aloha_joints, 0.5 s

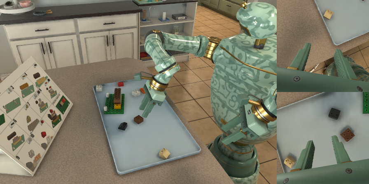R joints 113 24 -94 98 -138 110 54, 562 -99 124, 39 -12 -91, -27 -96 1, 37. L joints 78 60 -37 134 -125 110 -12, 427 195 187, 40 -40 -82, -71 -71 0, 50. Torso joints 283. Base. Camera 923 513 707, -40 -72 -57, -88 48 0
[1.358, 1.041, -0.640, 2.336, -2.176, 1.926, -0.201, 0.46, 1.970, 0.419, -1.634, 1.707, -2.402, 1.919, 0.936, 0.34, 0.283, 0.000, 0.000, 0.000]

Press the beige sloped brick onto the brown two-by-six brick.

[1.356, 1.042, -0.638, 2.336, -2.175, 1.924, -0.201, 0.46, 1.936, 0.143, -1.664, 1.448, -2.440, 2.071, 1.222, 0.34, 0.283, 0.000, 0.000, 0.000]
